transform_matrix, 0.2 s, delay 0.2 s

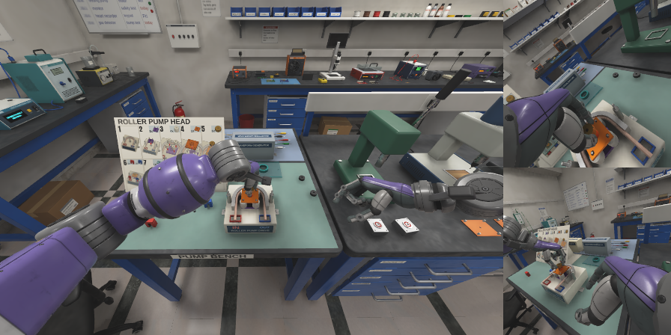R 386 -236 185, -19 68 -71, 96 27 0, 26, tips 15 18 124, 15 75 125, 6 44 74, -10 40 66. L 497 4 133, 0 0 -100, -96 29 0, 18, tips 17 -30 124, 24 -62 125, 6 -63 125, -10 -40 64. Base. Head 0 41. Camera 134 1 545, 75 0 -66, 0 -100 0
right matrix: -0.190 0.964 -0.188 0.386 0.680 0.267 0.683 -0.236 0.708 0.002 -0.706 0.185; gripper: 0.026; thumb: 0.015 0.018 0.124; index: 0.015 0.075 0.125; middle: 0.006 0.044 0.074; ring: -0.010 0.040 0.066
left matrix: -0.286 -0.958 0.002 0.497 -0.958 0.286 0.004 0.004 -0.004 -0.001 -1.000 0.133; gripper: 0.018; thumb: 0.017 -0.030 0.124; index: 0.024 -0.062 0.125; middle: 0.006 -0.063 0.125; ring: -0.010 -0.040 0.064
base: 0.000 0.000 0.000
head: 0.002 0.722

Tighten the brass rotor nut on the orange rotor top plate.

right matrix: -0.190 0.964 -0.188 0.386 0.680 0.267 0.683 -0.237 0.708 0.002 -0.706 0.185; index: 0.015 0.074 0.125
left matrix: -0.927 -0.376 0.002 0.497 -0.376 0.927 0.004 0.005 -0.003 0.003 -1.000 0.133; gripper: 0.002; thumb: 0.015 -0.044 0.120; index: 0.023 -0.055 0.123; middle: 0.005 -0.054 0.122; ring: -0.010 -0.040 0.060
